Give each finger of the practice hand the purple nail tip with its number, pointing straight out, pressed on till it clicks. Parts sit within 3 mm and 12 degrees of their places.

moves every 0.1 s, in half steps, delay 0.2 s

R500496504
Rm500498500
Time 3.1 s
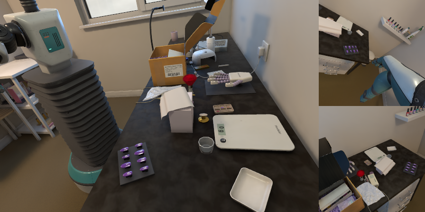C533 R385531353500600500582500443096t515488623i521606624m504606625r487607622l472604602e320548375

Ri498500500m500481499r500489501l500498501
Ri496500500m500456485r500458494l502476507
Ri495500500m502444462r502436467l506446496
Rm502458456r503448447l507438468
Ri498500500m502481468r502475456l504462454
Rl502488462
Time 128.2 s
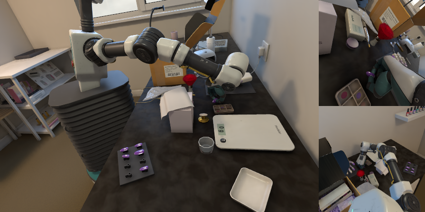C533 R550611419510600499460505592000t519535607i519555607m507544567r490542560l478541555e485535410

Rt500500501i500499500
Rt500498500i500502500
Rt500495501i499505500
Rt500491500i499512500m500500502r500499501l500500501
Rt499493500m500499503r500500502l500500502
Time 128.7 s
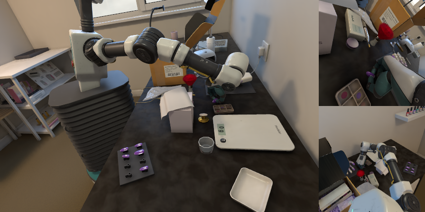C533 R550611419510600499460505592002t519534607i519556607m507544567r490542560l478541555e485535410

Rm500499505r500500502
Rt499500499m500500504r500500502l500500502
Rm500500503r500500502
Rm500500502r500500502
R494494503r500500502l501500501
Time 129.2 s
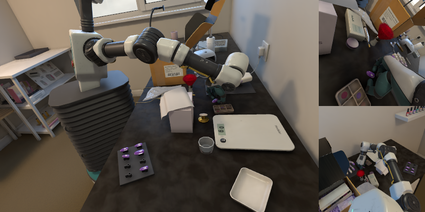C533 R550611419510600499460505592014t518527607i518567607m507544572r490541563l478540557e485535410

R494494505
R494494505r500499501
Rr500499501l500499501
R494494503
hold
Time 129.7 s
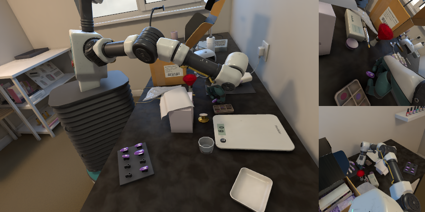C533 R550611419510600499460505592014t517527607i518567607m507543574r490541565l479540558e485535410

Rl501499501
hold
hold
hold
hold
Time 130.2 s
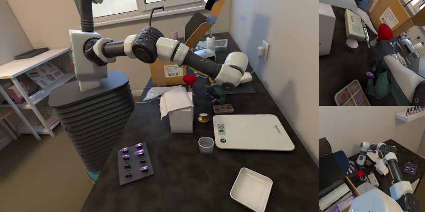C533 R549611419510600499460505592014t517527607i518568607m507543574r490540566l479539560e485535410

hold
hold
hold
hold
hold
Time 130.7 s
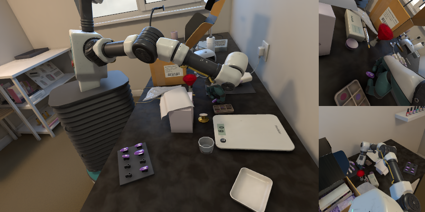C533 R549611419510600499460505592014t517527607i518568607m507543574r490540566l479539560e485535410

hold
hold
hold
hold
hold
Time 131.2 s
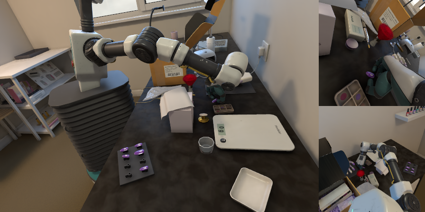C533 R549611419510600499460505592014t517527607i518568607m507543574r490540566l479539560e485535410

R494494501503496492500t500503500i500497501
R492494501508492483500t500502499i500498500m500500499r500500499l500500499
R492494501512490479500t500502500i500497500m499500500r500500501l500501500
R492494499512490479500t500502499i500498499r500500499l500500499
R492496499512492481500t500499500i499500500m500500501r500500501l500500501
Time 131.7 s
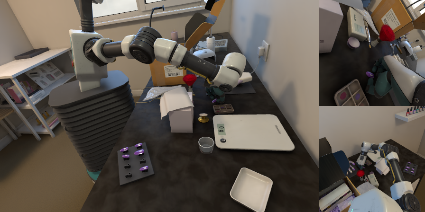C533 R549611419517599503457504590011t518529606i518565608m507543574r490540566l479539559e483534407

R494496501510494483500t500501499i500498499m500500499r500500499l500500499
Rt500499500i500500501m500500501r500500501l500500501
Rt500502500i500498500m500500499r500500499l500500499
R494496503500498500500t500500501i500500501m500500501r500500501l500500501
hold
